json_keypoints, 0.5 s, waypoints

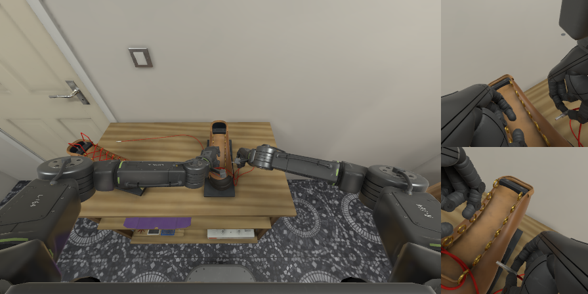R 533 -74 120, -2 30 -95, 100 4 -1, 0, tips 15 30 91, 16 44 91, 5 37 54, -8 35 48, -18 35 44. L 523 7 164, 29 -32 -90, -95 4 -32, 6, tips 15 -26 90, 15 -53 92, 5 -37 62, -8 -34 55, -18 -33 50. Base. Head 0 50. Camera 131 0 714, 64 0 -77, 0 -100 0
{"right": {"points": [536.0, -110.4, 234.7, 523.2, -74.5, 120.5, 543.2, -73.7, 120.3], "thumb": [15.3, 29.9, 90.5], "index": [16.0, 44.1, 91.4], "middle": [5.1, 37.4, 54.4], "ring": [-8.0, 35.0, 48.2], "little": [-18.2, 34.9, 43.7]}, "left": {"points": [488.6, 45.1, 271.9, 510.9, 7.5, 159.4, 535.7, 6.3, 167.8], "thumb": [14.7, -26.1, 90.4], "index": [15.0, -53.0, 91.9], "middle": [5.3, -36.8, 62.3], "ring": [-8.3, -34.0, 55.3], "little": [-17.8, -32.6, 49.9]}, "base": [0.0, 0.0, 0.000], "head": [0.001, 0.874]}

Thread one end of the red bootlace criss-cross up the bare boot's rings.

{"right": {"points": [541.8, -98.1, 208.6, 524.4, -54.1, 97.9, 544.4, -54.2, 96.5], "thumb": [16.2, 34.2, 89.0], "index": [16.5, 40.5, 89.7], "middle": [5.1, 37.4, 54.3], "ring": [-8.1, 34.2, 48.8], "little": [-17.9, 34.9, 43.6]}, "left": {"points": [489.1, 34.2, 238.8, 514.3, -4.4, 127.3, 539.2, -5.2, 136.3], "thumb": [14.8, -26.2, 90.6], "index": [14.9, -52.7, 91.8], "middle": [5.0, -37.1, 62.1], "little": [-17.6, -32.5, 49.9]}, "head": [-0.001, 0.873]}
